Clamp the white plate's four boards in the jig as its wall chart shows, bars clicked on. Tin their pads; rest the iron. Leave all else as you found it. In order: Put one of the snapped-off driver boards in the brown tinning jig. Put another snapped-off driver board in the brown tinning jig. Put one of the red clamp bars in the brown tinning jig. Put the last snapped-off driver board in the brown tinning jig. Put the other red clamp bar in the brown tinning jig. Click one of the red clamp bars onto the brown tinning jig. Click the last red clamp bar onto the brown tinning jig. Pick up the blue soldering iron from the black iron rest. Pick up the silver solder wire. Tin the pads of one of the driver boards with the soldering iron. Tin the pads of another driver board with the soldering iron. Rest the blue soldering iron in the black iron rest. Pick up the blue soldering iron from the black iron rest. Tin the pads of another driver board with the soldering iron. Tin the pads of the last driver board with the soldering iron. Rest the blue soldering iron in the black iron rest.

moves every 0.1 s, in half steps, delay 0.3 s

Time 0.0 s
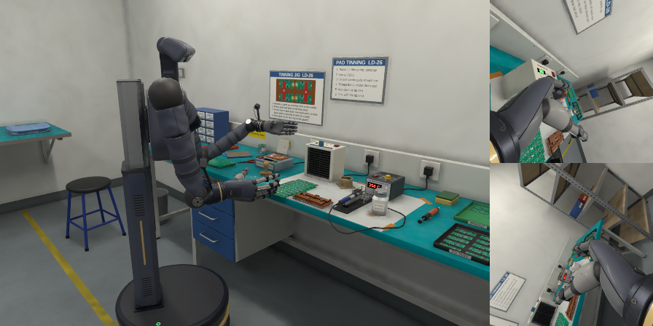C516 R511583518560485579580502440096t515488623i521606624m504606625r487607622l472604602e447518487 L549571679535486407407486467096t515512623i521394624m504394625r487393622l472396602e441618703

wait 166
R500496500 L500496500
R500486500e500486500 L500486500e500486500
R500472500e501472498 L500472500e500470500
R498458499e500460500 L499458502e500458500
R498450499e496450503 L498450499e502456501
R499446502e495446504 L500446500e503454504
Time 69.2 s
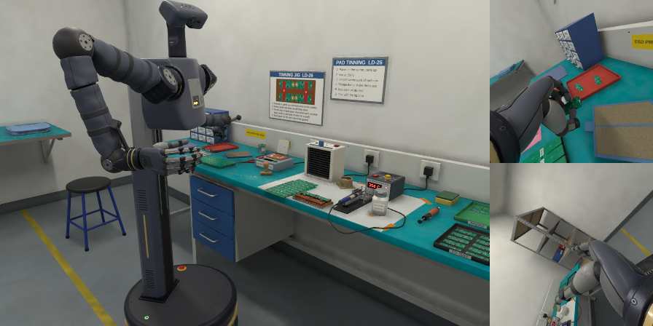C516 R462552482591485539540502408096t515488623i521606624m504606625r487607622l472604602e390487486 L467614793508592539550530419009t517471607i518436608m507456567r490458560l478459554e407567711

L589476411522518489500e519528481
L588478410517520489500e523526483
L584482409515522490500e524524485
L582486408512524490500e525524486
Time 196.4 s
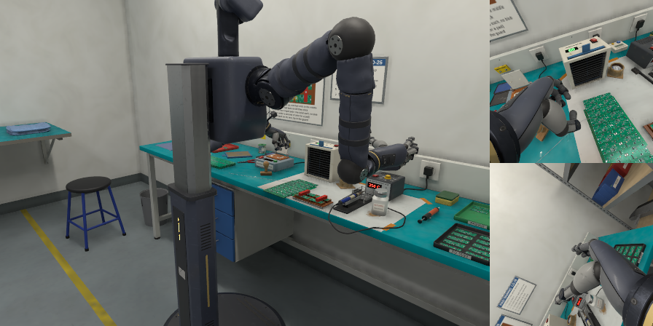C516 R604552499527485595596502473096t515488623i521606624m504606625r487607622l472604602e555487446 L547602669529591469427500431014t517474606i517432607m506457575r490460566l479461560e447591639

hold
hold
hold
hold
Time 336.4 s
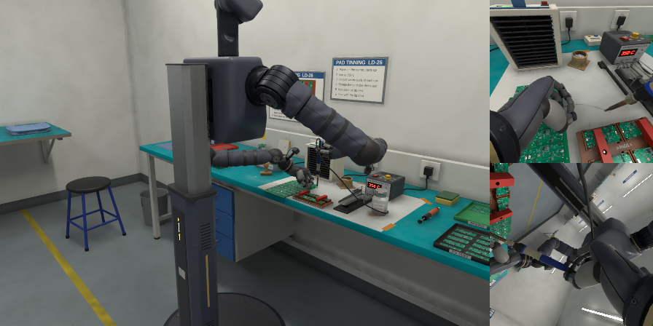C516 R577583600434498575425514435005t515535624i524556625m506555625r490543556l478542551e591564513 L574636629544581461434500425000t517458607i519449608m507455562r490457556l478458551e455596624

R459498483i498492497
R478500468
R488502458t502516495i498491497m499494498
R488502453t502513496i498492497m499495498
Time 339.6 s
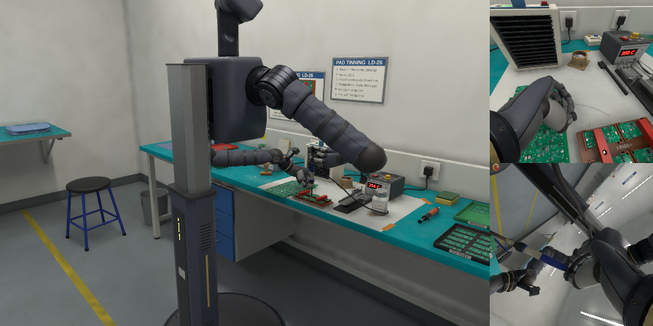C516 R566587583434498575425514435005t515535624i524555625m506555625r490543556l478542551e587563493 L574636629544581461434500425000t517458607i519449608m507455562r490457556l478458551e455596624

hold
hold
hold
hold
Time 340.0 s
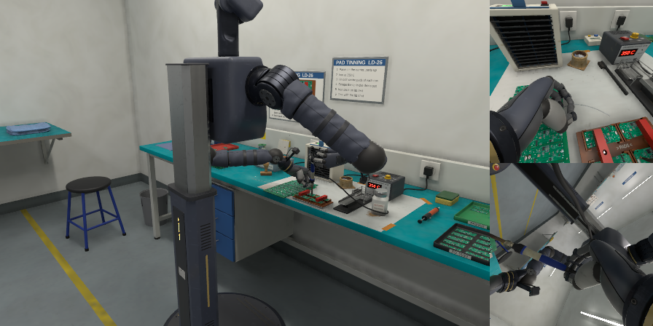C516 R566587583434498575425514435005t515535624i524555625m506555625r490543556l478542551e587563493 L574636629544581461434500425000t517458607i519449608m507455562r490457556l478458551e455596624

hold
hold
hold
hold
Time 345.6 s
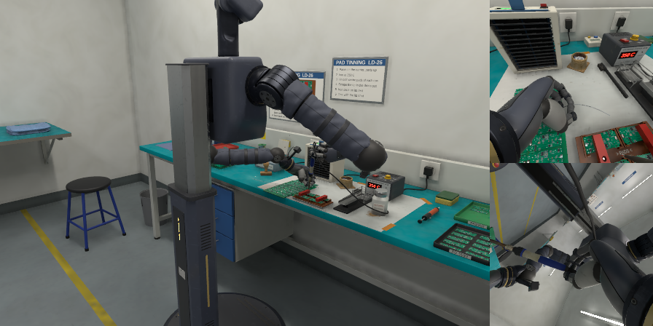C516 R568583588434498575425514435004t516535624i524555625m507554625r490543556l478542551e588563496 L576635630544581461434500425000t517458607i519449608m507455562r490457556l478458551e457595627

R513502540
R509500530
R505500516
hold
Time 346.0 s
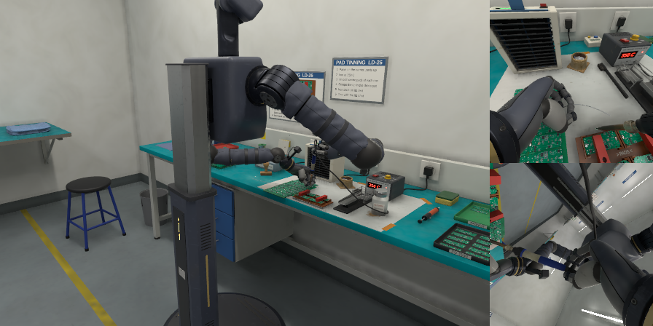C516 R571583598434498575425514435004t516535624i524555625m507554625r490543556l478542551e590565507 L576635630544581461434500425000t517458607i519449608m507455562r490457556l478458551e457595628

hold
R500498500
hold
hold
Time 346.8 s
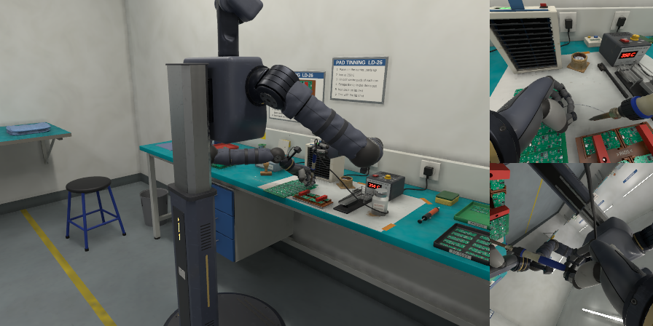C516 R572583601434498575425514435004t516535624i524555625m507554625r490543556l478542551e590565512 L576635630544581461434500425000t517458607i519449608m507455562r490457556l478458551e457595628

R501488498
R502480496
R507492486
R510512476
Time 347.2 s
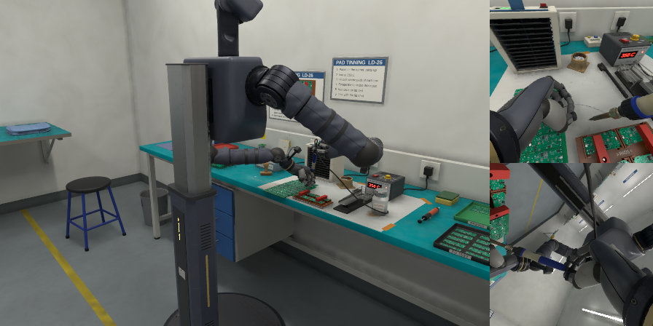C516 R572583601434498575425514435004t516535624i524555625m507554625r490543556l478542551e590565512 L576635630544581461434500425000t517458607i519449608m507455562r490457556l478458551e457595628

R511520474
R509516482
R505508491
hold
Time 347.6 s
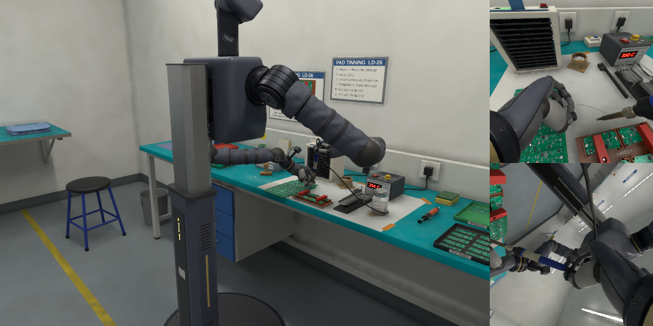C516 R574583598434498575425514435004t516535624i524555625m507554625r490543556l478542551e590564510 L576635630544581461434500425000t517458607i519449608m507455562r490457556l478458551e457595628

hold
hold
hold
hold
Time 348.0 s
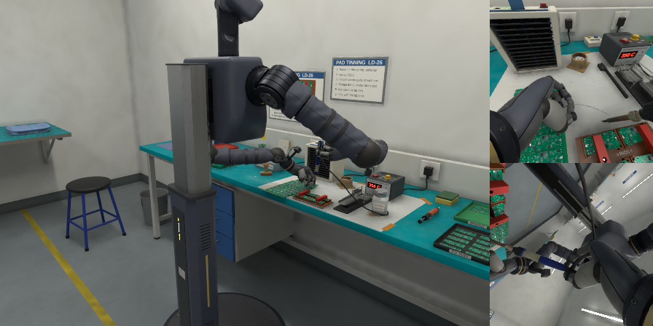C516 R575584596434498575425514435004t516535624i524555625m507554625r490543556l478542551e590564508 L576635630544581461434500425000t517458607i519449608m507455562r490457556l478458551e457595628

hold
hold
hold
hold
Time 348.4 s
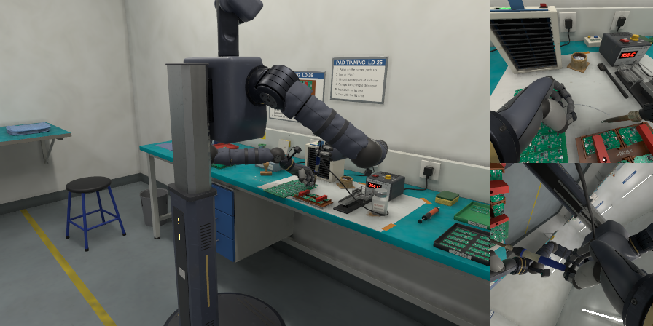C516 R575584596434498575425514435004t516535624i524555625m507554625r490543556l478542551e590564508 L576635630544581461434500425000t517458607i519449608m507455562r490457556l478458551e457595628

hold
hold
R518500505
R535500511
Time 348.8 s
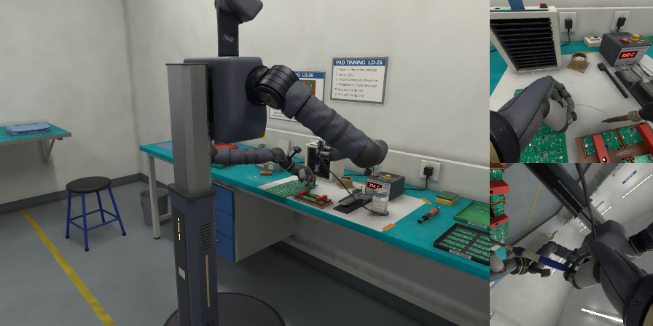C516 R575584596434498575425514435004t516535624i524555625m507554625r490543556l478542551e590564508 L576635630544581461434500425000t517458607i519449608m507455562r490457556l478458551e457595628

R528500510
R506500505t503514495
R474498502t503513496
R452494497
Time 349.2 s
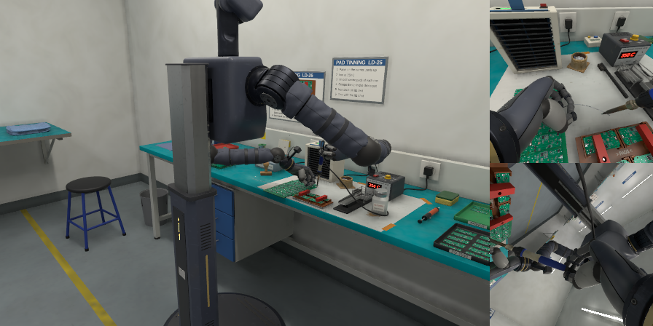C516 R579584598434498575425514435004t516535624i524555625m507554625r490543556l478542551e591563511 L576635630544581461434500425000t517458607i519449608m507455562r490457556l478458551e457595628

R459496483
R478500468
R488504458
R488502453
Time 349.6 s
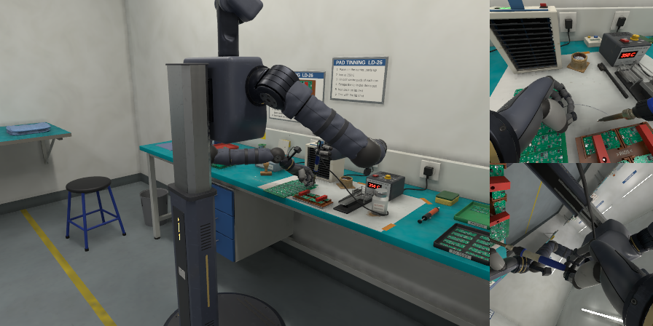C516 R573584598434498575425514435004t516535624i524555625m507554625r490543556l478542551e590564510 L576635630544581461434500425000t517458607i519449608m507455562r490457556l478458551e457595628

R486502450
R485504451
R487506457
R491510466
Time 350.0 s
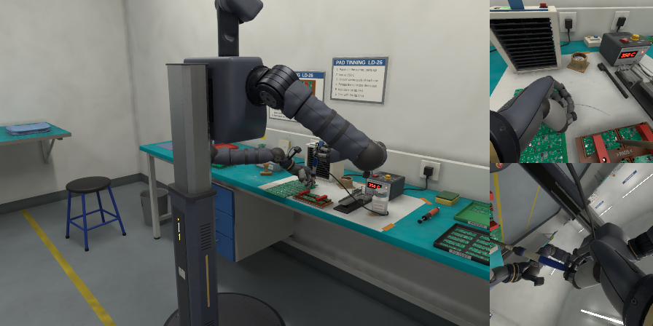C516 R570584589435498576425514435004t516535624i524555625m507554625r490543556l478542551e589564501 L576635630544581461434500425000t517458607i519449608m507455562r490457556l478458551e457595628

R494516481
R497520492
R498514499
hold
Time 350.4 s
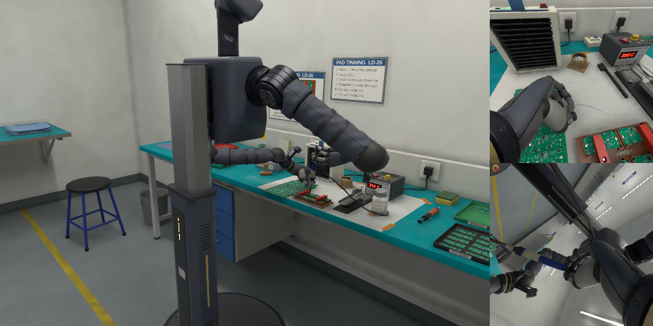C516 R568586580435498576425514435004t516535624i524555625m507554625r490543556l478542551e587562492 L576635630544581461434500425000t517458607i519449608m507455562r490457556l478458551e457595628

hold
hold
hold
hold
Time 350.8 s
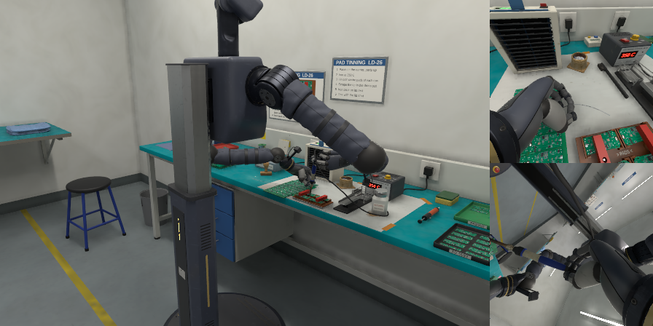C516 R568588580434498575425514435004t516535624i524555625m507554625r490543556l478542551e586563492 L576635630544581461434500425000t517458607i519449608m507455562r490457556l478458551e457595628

hold
hold
hold
hold
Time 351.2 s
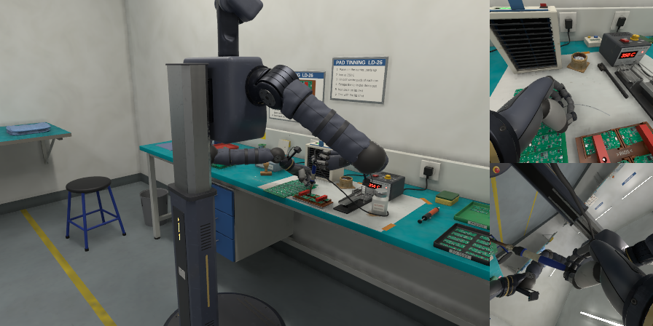C516 R568588580434498575425514435004t516535624i524555625m507554625r490543556l478542551e586563492 L576635630544581461434500425000t517458607i519449608m507455562r490457556l478458551e457595628

hold
hold
hold
hold
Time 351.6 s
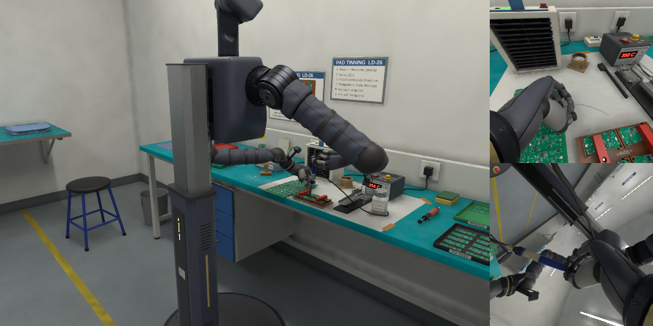C516 R568588580434498575425514435004t516535624i524555625m507554625r490543556l478542551e586563492 L576635630544581461434500425000t517458607i519449608m507455562r490457556l478458551e457595628

hold
hold
hold
hold
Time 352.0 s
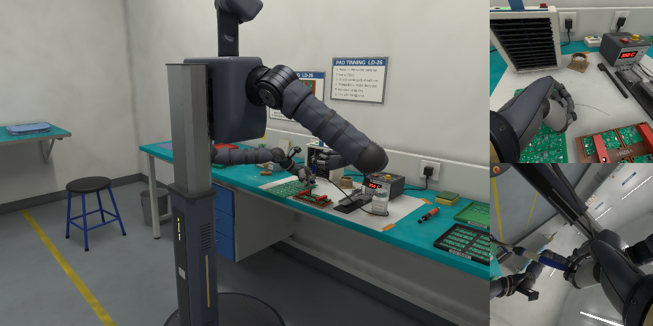C516 R568588580434498575425514435004t516535624i524555625m507554625r490543556l478542551e586563492 L576635630544581461434500425000t517458607i519449608m507455562r490457556l478458551e457595628

hold
hold
Rt502513496i498493498m499496498
hold
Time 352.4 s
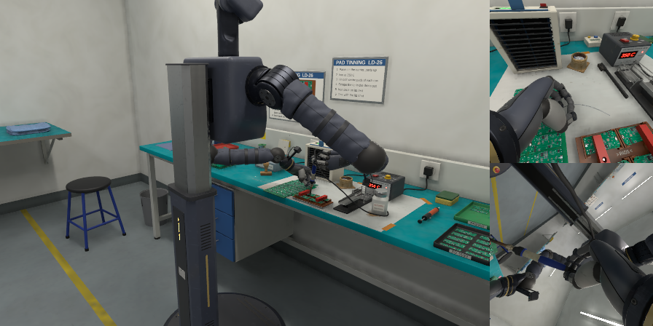C516 R568588580434498575425514435004t516535624i524555625m507554625r490543556l478542551e586563492 L576635630544581461434500425000t517458607i519449608m507455562r490457556l478458551e457595628

hold
hold
hold
hold
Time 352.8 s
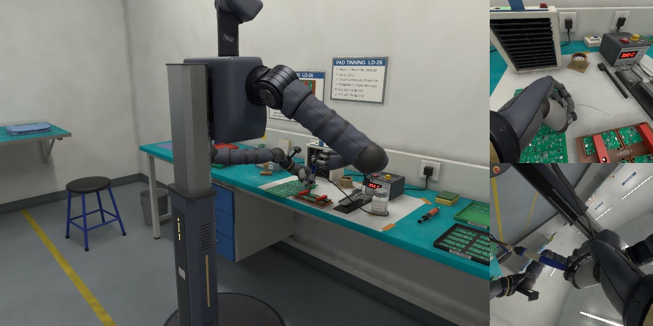C516 R568588580434498575425514435004t516536624i524556626m506554625r490543556l478542551e586563492 L576635630544581461434500425000t517458607i519449608m507455562r490457556l478458551e457595628

hold
hold
hold
hold
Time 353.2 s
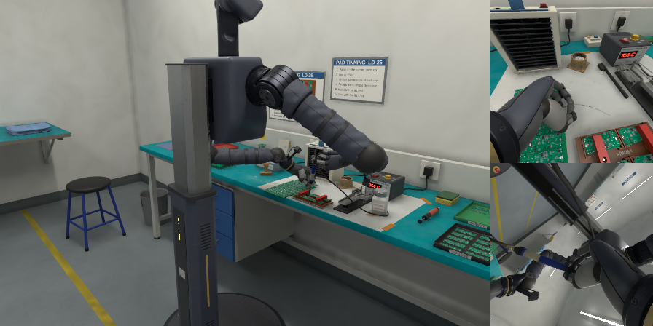C516 R568588580434498575425514435004t516536624i524556626m506554625r490543556l478542551e586563492 L576635630544581461434500425000t517458607i519449608m507455562r490457556l478458551e457595628

hold
hold
Rt501512496i499492497
hold
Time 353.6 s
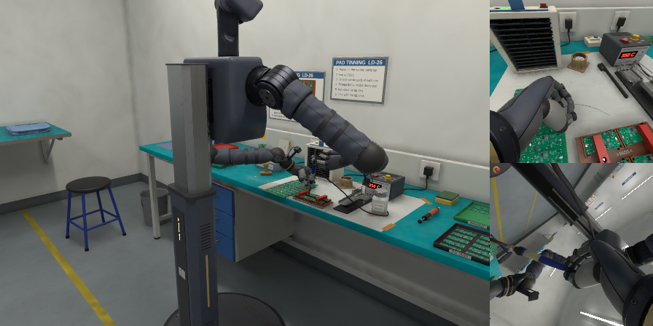C516 R568588580434498575425514435004t516536624i524556626m506554625r490543556l478542551e586563492 L576635630544581461434500425000t517458607i519449608m507455562r490457556l478458551e457595628

hold
hold
hold
hold
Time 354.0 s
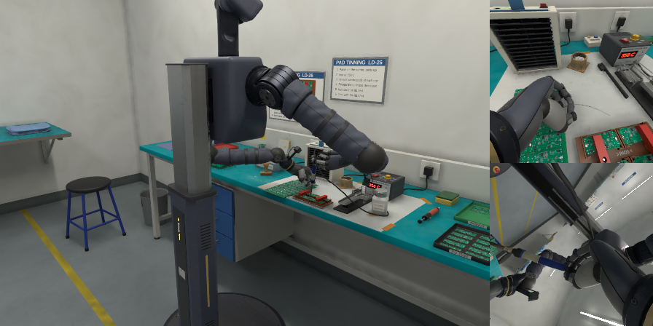C516 R568588580434498575425514435004t515536624i525556626m506554625r490543556l478542551e586563492 L576635630544581461434500425000t517458607i519449608m507455562r490457556l478458551e457595628

hold
hold
hold
hold
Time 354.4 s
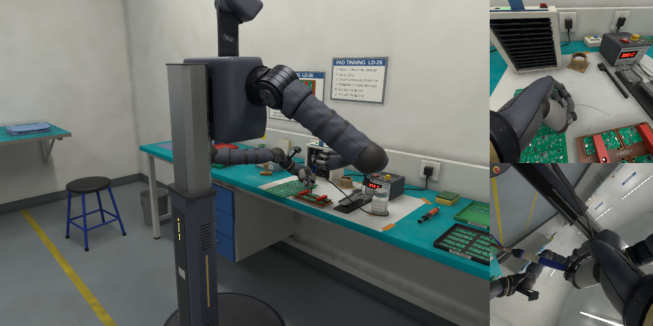C516 R568588580434498575425514435004t515536624i525555626m506554625r490543556l478542551e586563492 L576635630544581461434500425000t517458607i519449608m507455562r490457556l478458551e457595628

hold
hold
hold
hold
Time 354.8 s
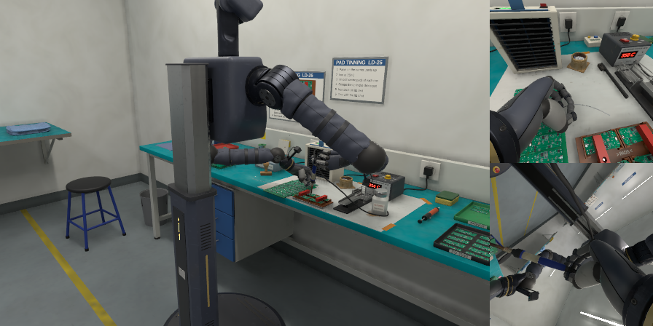C516 R568588580434498575425514435004t515536624i525555626m506554625r490543556l478542551e586563492 L576635630544581461434500425000t517458607i519449608m507455562r490457556l478458551e457595628

hold
hold
hold
hold
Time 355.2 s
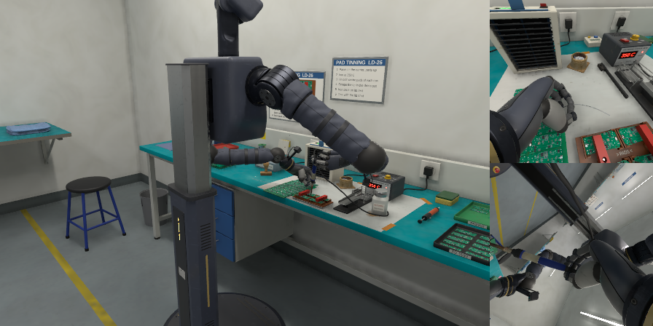C516 R568588580434498575425514435004t515536624i525555626m506554625r490543556l478542551e586563492 L576635630544581461434500425000t517458607i519449608m507455562r490457556l478458551e457595628

hold
hold
hold
hold
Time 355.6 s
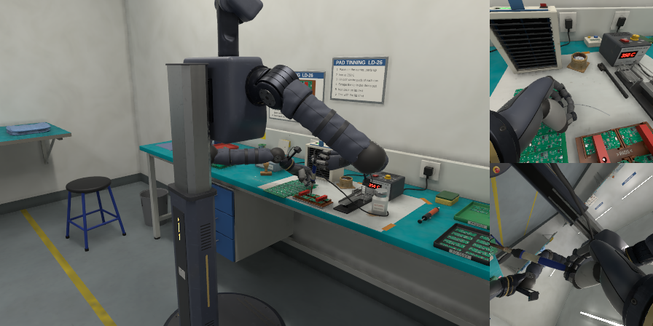C516 R568588580434498575425514435004t515536624i525555626m506554625r490543556l478542551e586563492 L576635630544581461434500425000t517458607i519449608m507455562r490457556l478458551e457595628

hold
hold
Rt502512496i497492497m500496499
hold
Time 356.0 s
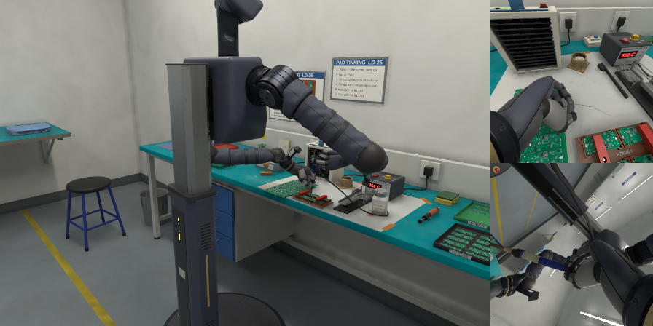C516 R568588580434498575425514435004t515536624i525555626m506554625r490543556l478542551e586563492 L576635630544581461434500425000t517458607i519449608m507455562r490457556l478458551e457595628

hold
hold
hold
hold
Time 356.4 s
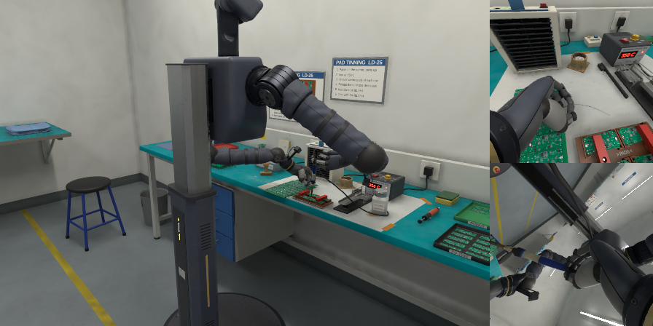C516 R568588580434498575425514435004t515536624i523556626m506554626r490543556l478542551e586563492 L576635630544581461434500425000t517458607i519449608m507455562r490457556l478458551e457595628

R500480500e507486495
R501462498501500498500
R511464497503498486500
R520480497508494472500
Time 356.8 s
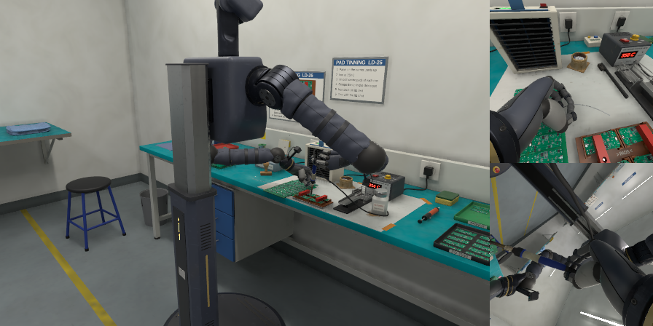C516 R568588580434498575425514435004t515536624i523556626m506554626r490543556l478542551e586563492 L576635630544581461434500425000t517458607i519449608m507455562r490457556l478458551e457595628

R525492495510492464500
R529500492510492460500
R530504491509492457500
R529504492512492456500t502513496i499490496m500495497
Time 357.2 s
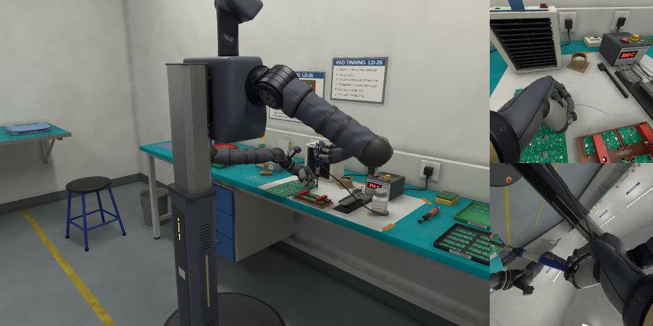C516 R570582579432504574430526434004t515536624i523556626m506554626r490543556l478542551e589558490 L576635630544581461434500425000t517458607i519449608m507455562r490457556l478458551e457595628

R529504492512492456500t502515495m500494497
R529506492511492458500t503517494i498489495m499493496
R529506492509492457500t502515495i497491496m499494497
R527510492510494455500t502512496i498492497m499496498
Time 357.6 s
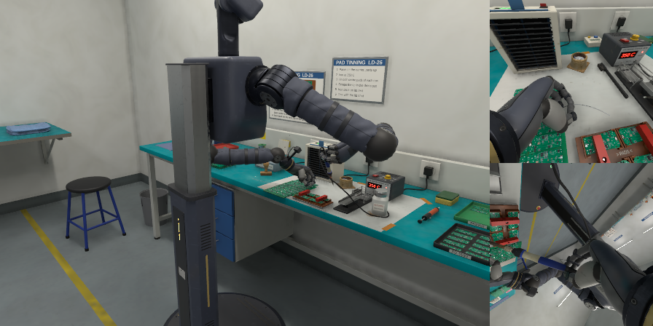C516 R577584577432520571446551433004t515536624i524555625m506554625r490543556l478542551e592553488 L576635630544581461434500425000t517458607i519449608m507455562r490457556l478458551e457595628

R524518492512494456500t502514495i498491496
R521526491511492458500t503516494i498490496m500495497
R518534491510492460500t503518493i497489495m500494496
R517540493509494462500
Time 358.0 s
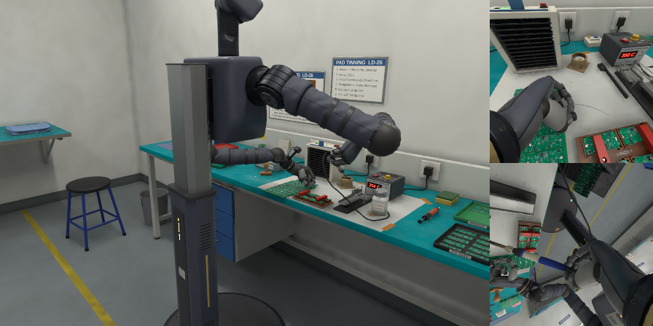C516 R583586575437536569469570436004t515536624i524556625m506553625r490543556l478542551e592548485 L576635630544581461434500425000t517458607i519449608m507455562r490457556l478458551e457595628

R514548494509494462500i497488495
R513552493509492462500t502516494m500494497
R511556492509492462500
R511556492510494460500
